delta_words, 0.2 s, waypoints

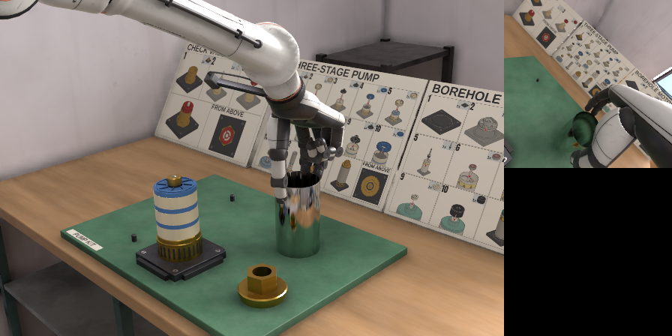R 66 440 1067, 0 100 0, 51 0 86, 98, tips 21 7 176, 34 126 178, 9 126 178, -14 57 94, -30 56 85. Base. Camera 594, -1 36 93, 100 4 0

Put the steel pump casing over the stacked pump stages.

R down 9 tipaway 0 open 1t500500500i500500500m500500500r500500500l501500499 B500500500
